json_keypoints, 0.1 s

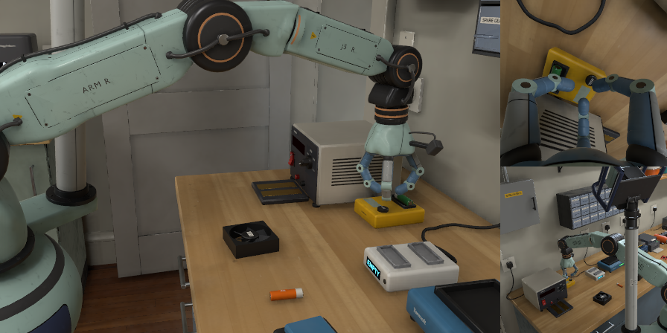R 377 573 59, 4 4 -100, -70 -71 -5, 29, tips 0 -23 133, 19 11 132, -19 11 132. Camera 642 -308 417, -53 79 -32, 83 55 0
{"arm": {"points": [372.2, 568.9, 178.9, 394.1, 590.6, 60.4, 359.5, 555.7, 57.8], "thumb": [0.0, -23.3, 132.9], "index": [19.3, 11.3, 132.2], "middle": [-19.3, 11.1, 132.2]}}

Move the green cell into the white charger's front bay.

{"arm": {"points": [377.5, 587.2, 182.0, 402.3, 613.4, 64.6, 366.4, 575.6, 60.2], "thumb": [0.0, -23.9, 132.8], "index": [20.8, 12.4, 132.3], "middle": [-20.7, 12.1, 132.3]}}
